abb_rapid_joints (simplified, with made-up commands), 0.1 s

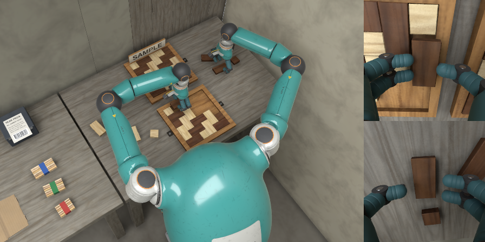R joints 117 78 -83 88 101 -86 29, 575 -311 34, 0 0 -100, 99 13 0, 44, tips 0 -31 130, 12 30 131, -12 30 131. L joints 123 35 -74 97 -84 92 101, 452 -47 39, 1 0 -100, 98 20 1, 28, tips 0 24 130, 12 -21 131, -12 -21 131. Torso joints 344. Base. Camera -292 314 1423, 42 -22 -88, -37 -93 5
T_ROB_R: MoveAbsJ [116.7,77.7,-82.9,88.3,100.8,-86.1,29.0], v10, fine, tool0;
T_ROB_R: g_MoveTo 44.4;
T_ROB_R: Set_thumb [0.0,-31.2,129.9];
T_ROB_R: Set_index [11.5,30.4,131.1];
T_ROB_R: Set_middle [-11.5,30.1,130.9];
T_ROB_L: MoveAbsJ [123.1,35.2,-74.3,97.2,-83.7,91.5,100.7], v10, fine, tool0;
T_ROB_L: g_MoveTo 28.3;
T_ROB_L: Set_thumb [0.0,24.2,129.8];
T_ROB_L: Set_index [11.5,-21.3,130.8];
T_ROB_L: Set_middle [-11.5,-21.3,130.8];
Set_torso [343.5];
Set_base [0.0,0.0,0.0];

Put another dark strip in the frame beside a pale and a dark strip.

T_ROB_R: MoveAbsJ [116.7,77.8,-82.9,88.3,100.8,-86.2,29.1], v10, fine, tool0;
T_ROB_R: g_MoveTo 44.5;
T_ROB_R: Set_thumb [0.0,-31.4,130.0];
T_ROB_R: Set_index [11.5,30.5,131.0];
T_ROB_R: Set_middle [-11.5,30.2,130.9];
T_ROB_L: MoveAbsJ [123.1,34.9,-74.2,97.0,-83.6,91.5,101.3], v30, fine, tool0;
T_ROB_L: g_MoveTo 13.5;
T_ROB_L: Set_thumb [0.0,19.9,127.9];
T_ROB_L: Set_index [11.5,-16.5,128.8];
T_ROB_L: Set_middle [-11.5,-17.0,129.2];
Set_base [0.0,-0.2,0.0];
